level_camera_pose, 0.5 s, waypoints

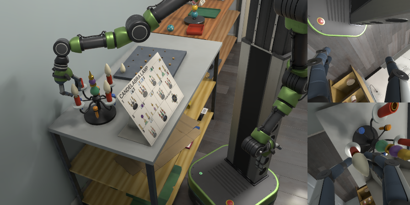R -450 796 1125, 18 96 20, 61 -27 74, 27, tips 0 -23 145, 12 21 146, -12 21 147. L 498 1145 941, 33 92 21, 78 -39 49, 126, tips 0 75 145, 12 -74 147, -12 -74 147. Base. Camera 1810, -5 62 78, 100 7 0
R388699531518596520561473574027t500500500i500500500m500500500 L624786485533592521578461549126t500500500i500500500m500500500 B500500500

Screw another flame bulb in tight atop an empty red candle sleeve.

R387699531523597511587474542012t500515495i500490497m500488497 L624786485532592520578462550126
